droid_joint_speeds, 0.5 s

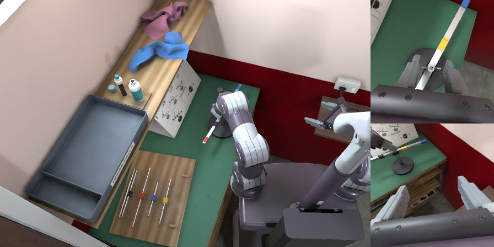R joints 14 -17 28 145 108 44 21, 357 -114 334, 64 51 -57, 67 -73 10, 94. L joints 19 6 59 90 115 17 40, 489 272 171, 57 -9 -82, -16 -99 0, 46. Torso joints 772. Base. Camera -364 310 1475, 51 10 -86, 4 -100 -9

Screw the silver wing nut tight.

[0.00, 0.00, 0.00, 0.00, 0.00, 0.00, 0.00, 0.00, -0.08, 0.76, -1.50, 0.72, -1.48, -0.19, 0.84, 0.51, 0.000, 0.000, 0.000, 0.000]
